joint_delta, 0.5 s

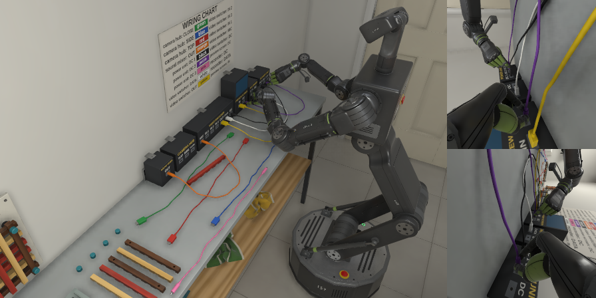R joints 32 25 11 69 70 -75 -131, 630 -346 890, 82 2 -57, -3 100 0, 0, tips 15 37 124, 16 59 125, 7 45 63, -10 43 56, -22 42 51. L joints 51 7 -60 72 35 -35 -55, 629 -99 892, 81 -5 -58, 5 100 -1, 0, tips 15 -36 124, 16 -57 126, 7 -45 63, -10 -43 55, -22 -42 51. Torso joints 430. Base. Camera -124 1411 1911, 41 -67 -62, -86 -51 -1

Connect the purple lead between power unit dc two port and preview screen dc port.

R512500498483501499497499t501513496i502487496m500500500r500500500l500500500 L500499501492492509499501t503487496i503514495m500500500r500500500l500500500 B500500500
